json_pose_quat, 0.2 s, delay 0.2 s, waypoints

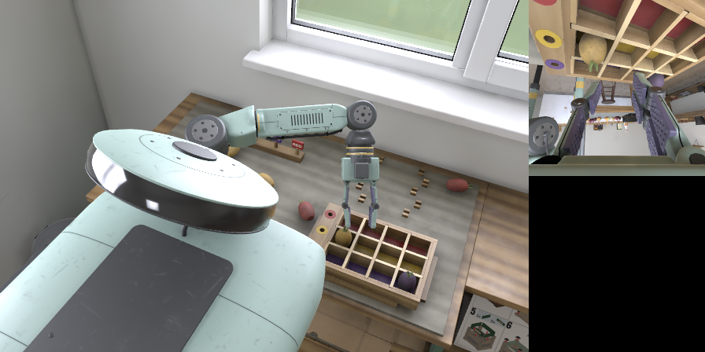R 560 -158 121, -60 -31 -74, 38 -92 8, 44. Base. Camera -219 -288 1014, 64 31 -70, 44 -90 0
{"arm": {"position": [0.560, -0.158, 0.121], "rotation": [0.106, 0.917, 0.170, -0.345], "gripper": 0.044}, "base": [0.000, 0.000, 0.000]}

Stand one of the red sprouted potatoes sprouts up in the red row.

{"arm": {"position": [0.595, -0.069, 0.111], "rotation": [0.137, 0.883, 0.296, -0.339]}}
